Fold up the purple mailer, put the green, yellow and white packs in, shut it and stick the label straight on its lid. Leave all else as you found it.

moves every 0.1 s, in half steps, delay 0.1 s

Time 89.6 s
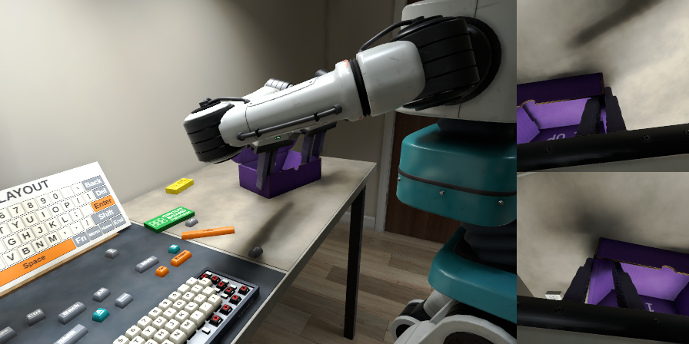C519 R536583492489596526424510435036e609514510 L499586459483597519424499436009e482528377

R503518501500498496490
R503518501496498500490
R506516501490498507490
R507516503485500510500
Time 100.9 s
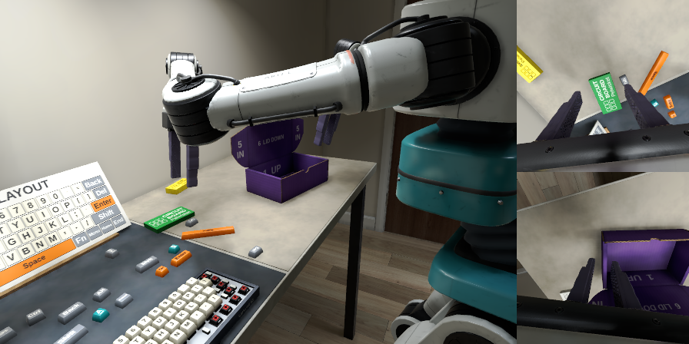C519 R545562490478597510417487445030e626508516 L449571433487598487566499425078e477518369

R483460551458568506500 L478514476472476530500e506474539
R482460552459566503500 L492504491e503494512
R482460552461566502500 Le500500500
R483460551460566497500
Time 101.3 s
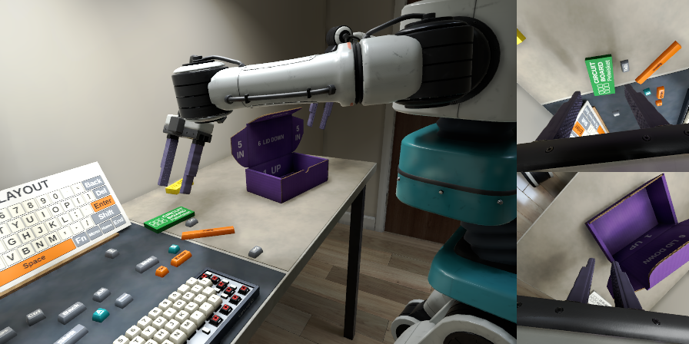C519 R542553501475596492403475499030e631507516 L445573429473591468577501436078e479512377

R483460551458566494500
R480460551459564491500 L500502500
R482458552459562488500
R484460549461558487500
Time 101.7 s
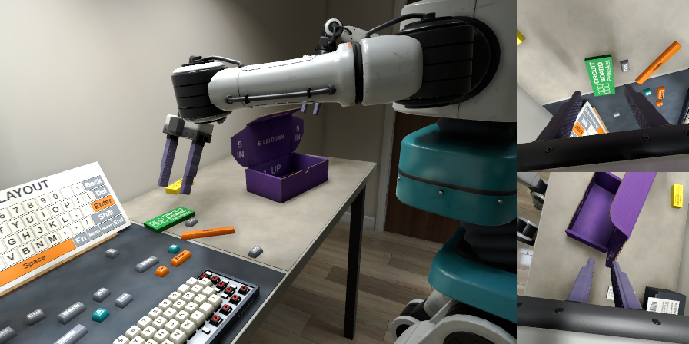C519 R539543513471592474416488553030e629505516 L445573429473591468577500436078e479512377

R491478530476536492500
R497494509493512497500
hold
hold
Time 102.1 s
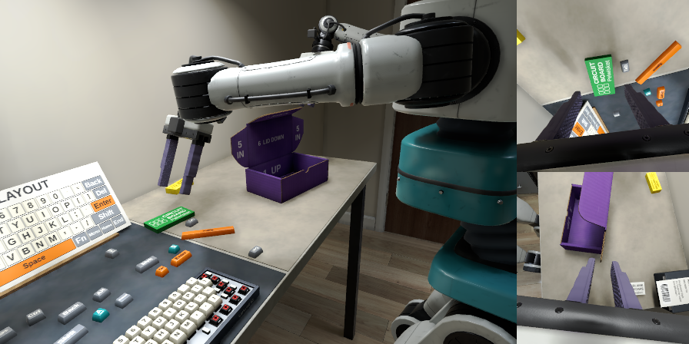C519 R537539518469589467430502571030e625503515 L445573429473591468577500436078e479512377

hold
hold
R501502502
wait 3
L491528489
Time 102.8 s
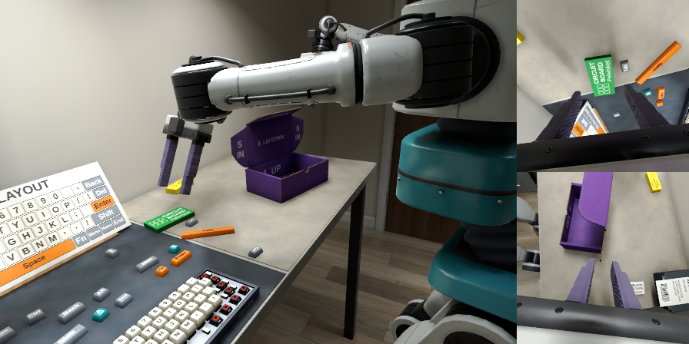C519 R537539518469589467430501571030e625503515 L445574429473591468577500436078e479512377

L481556479
L478564474
R500500500 L481558479
L486546483
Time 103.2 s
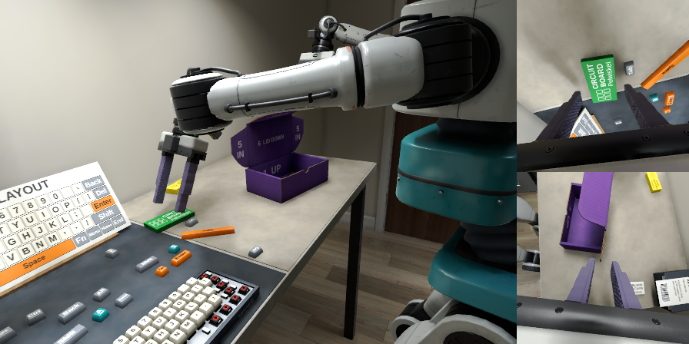C519 R537539518469589467430501571030e625503515 L441585425473591468577500436078e478516374

L491532487500500500474
L496516493
hold
hold
